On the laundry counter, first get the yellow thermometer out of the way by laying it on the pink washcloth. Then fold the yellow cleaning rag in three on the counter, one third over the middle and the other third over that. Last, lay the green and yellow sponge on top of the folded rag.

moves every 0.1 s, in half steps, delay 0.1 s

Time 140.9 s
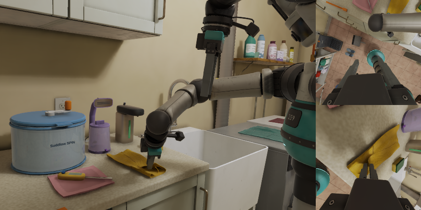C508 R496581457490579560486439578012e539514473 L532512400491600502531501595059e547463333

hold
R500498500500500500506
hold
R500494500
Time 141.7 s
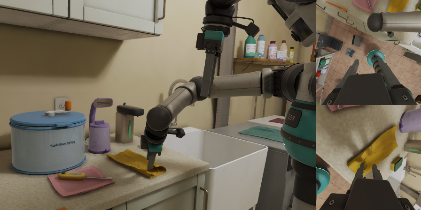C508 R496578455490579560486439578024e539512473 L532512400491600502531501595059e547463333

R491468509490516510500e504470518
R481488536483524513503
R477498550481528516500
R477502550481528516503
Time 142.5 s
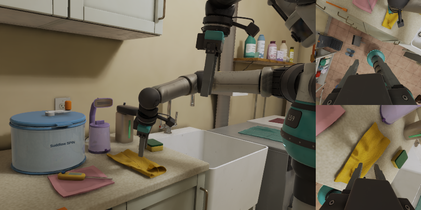C508 R489572469491589544525459588036e544506485 L532512400491600502531501595059e548463333

R475500548481528516500
R475500548481528516503
R475500548481528516500
R476498547483528517500
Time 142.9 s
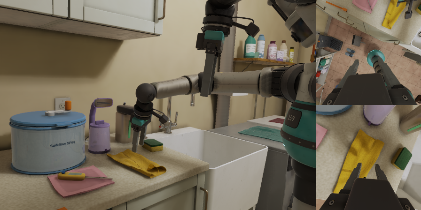C508 R483572479488593533547476585042e548507492 L532512400491600502531501595059e548463333

R475500548483526517500e516498522
R474502550483526517504
R470506555485524514500
R471516558487518511500
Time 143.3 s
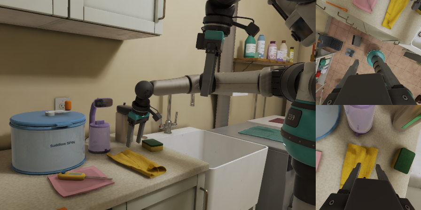C508 R478572490482595524565493576046e552507497 L532512400491600502531501595059e547463333

R470524555493510507500
R473526552
R479522539
R487516525500500500500
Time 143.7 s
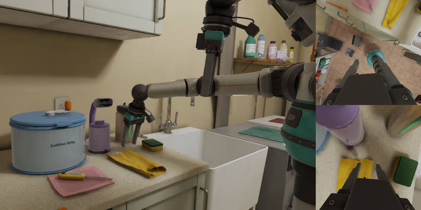C508 R472577502480596521570499571046e551510495 L532512400491600502531501595059e547463333

R493508513
hold
R500500500
hold
hold
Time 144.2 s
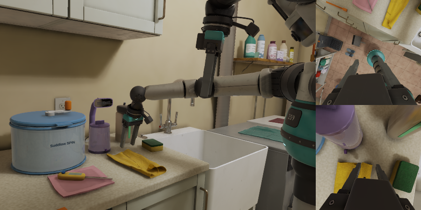C508 R470579504480596521570499571046e549512493 L532512400491600502531501595059e547463333

R497504500
R496508502
R494510501
R496510502
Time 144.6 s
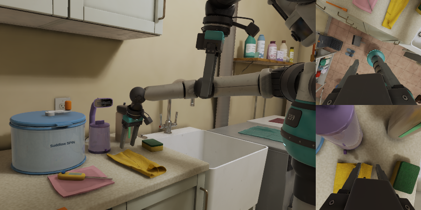C508 R470580505480596521570499571046e549512492 L532512400491600502531501595059e547463333

R494510501
R496510502
R497510500
R499510502
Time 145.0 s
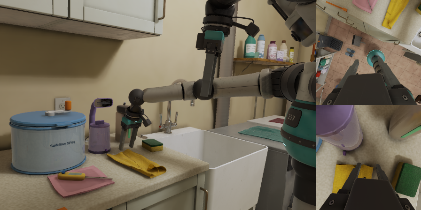C508 R469582505480596521570499571046e548513490 L532512400491600502531501595059e547463333

R500510500
R500508500
R500506500
R500504500
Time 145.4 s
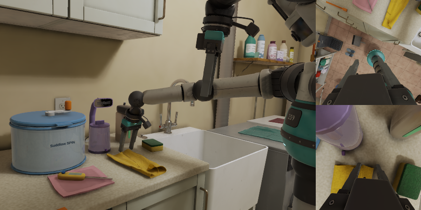C508 R469584505480596521570499571046e547514489 L532512400491600502531501595059e547463333

R500504500
R500504500
hold
R500502500
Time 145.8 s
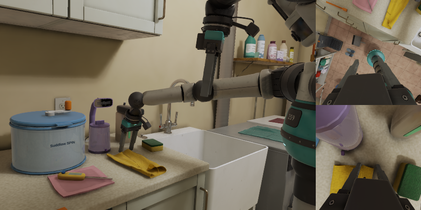C508 R469585505480596521570499571046e547515489 L532512400491600502531501595059e547463333

R500504500
R500504500
R500504500
R500500500
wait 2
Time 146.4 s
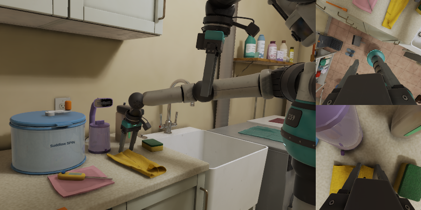C508 R469585505480596521570499571046e547515489 L532512400491600502531501595059e547463333

hold
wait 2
R502500501499500502495
R503500502499500502490
R505500506
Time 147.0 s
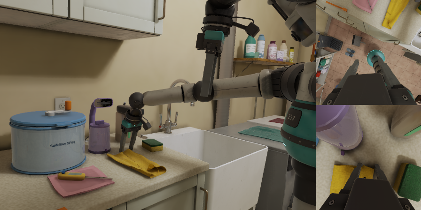C508 R469585505479596520570500571037e547515489 L532512400491600502531501595059e547463333

R505500504500500500492
R505498504
R505496504500500500495
R506496505
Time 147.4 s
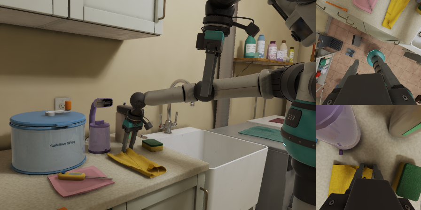C508 R470585506479596520570500571024e549515491 L532512400491600502531501595059e547463333

R506496502
R503496502
hold
hold
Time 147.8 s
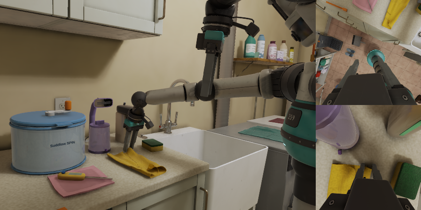C508 R471584506479596520570500571023e550515493 L532512400491600502531501595059e547463333

hold
R501498498
R501494498500500500497
R502492501
R503492502
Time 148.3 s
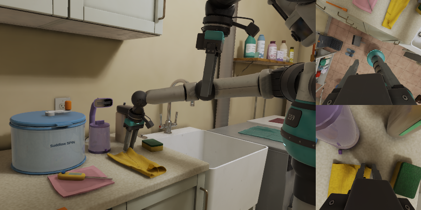C508 R471583506479596520570500571020e550514493 L532512400491600502531501595059e547463333

R503492500
R503492500
hold
hold
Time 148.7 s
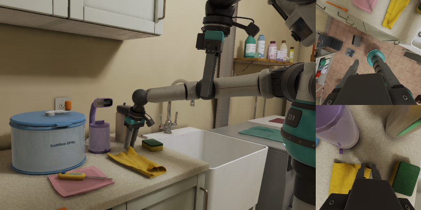C508 R472582506479596520570500571020e551513495 L532512400491600502531501595059e547463333

hold
R498498496500500500494
R495494494502500501490
R490492490
R485494487503500502500
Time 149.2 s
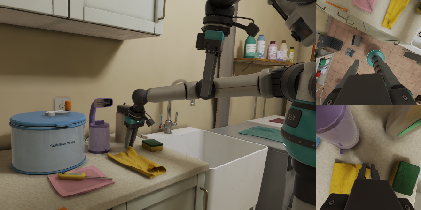C508 R471581506479596521570500571012e551513494 L532512400491600502531501595059e547463333

R480494480505500504500
R475496477505500506500
R472500475507500507500
R471504472507500507500
